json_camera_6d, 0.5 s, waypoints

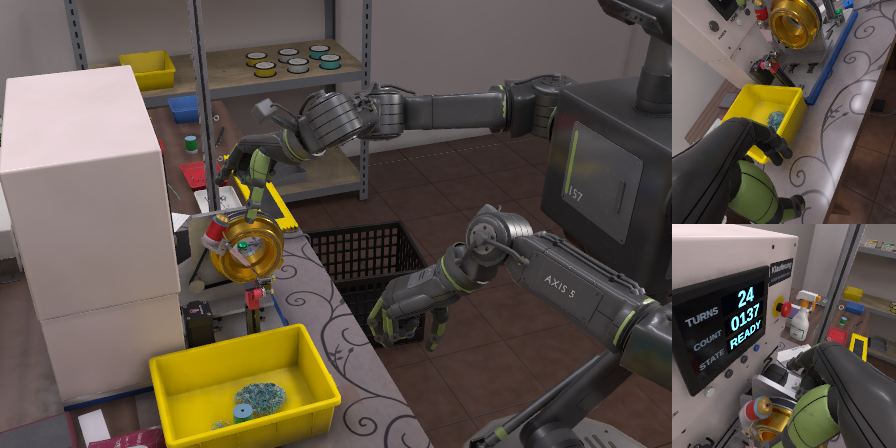R -159 -44 1136, -48 82 30, -50 -54 68, 70, tips 15 -12 123, 15 102 125, 6 44 74, -10 40 66, -22 39 60. L 105 163 1026, 1 85 52, 96 13 -24, 42, tips 15 -19 125, 24 -76 126, 6 -76 126, -10 -40 66, -21 -39 60. Camera 811, 0 -86 -52
{"right": {"position": [-0.159, -0.044, 1.136], "rotation": [-0.720, -0.172, -0.673, -0.502, -0.540, 0.675], "gripper": 0.070, "thumb": [0.015, -0.012, 0.123], "index": [0.015, 0.102, 0.125], "middle": [0.006, 0.044, 0.074], "ring": [-0.010, 0.040, 0.066], "little": [-0.022, 0.039, 0.060]}, "left": {"position": [0.105, 0.163, 1.026], "rotation": [0.270, -0.502, 0.821, 0.963, 0.134, -0.235], "gripper": 0.042, "thumb": [0.015, -0.019, 0.125], "index": [0.024, -0.076, 0.126], "middle": [0.006, -0.076, 0.126], "ring": [-0.010, -0.040, 0.066], "little": [-0.021, -0.039, 0.060]}}

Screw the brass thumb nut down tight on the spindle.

{"right": {"position": [-0.160, -0.043, 1.136], "rotation": [-0.497, 0.032, -0.867, -0.724, -0.565, 0.395], "gripper": 0.048, "thumb": [0.015, 0.005, 0.124], "index": [0.015, 0.090, 0.125], "middle": [0.006, 0.044, 0.074], "ring": [-0.010, 0.040, 0.066], "little": [-0.021, 0.039, 0.060]}, "left": {"position": [0.105, 0.164, 1.026], "rotation": [0.270, -0.502, 0.822, 0.963, 0.134, -0.235], "gripper": 0.042, "thumb": [0.015, -0.018, 0.125], "index": [0.024, -0.076, 0.126], "middle": [0.006, -0.076, 0.126], "ring": [-0.010, -0.040, 0.065], "little": [-0.021, -0.039, 0.060]}}
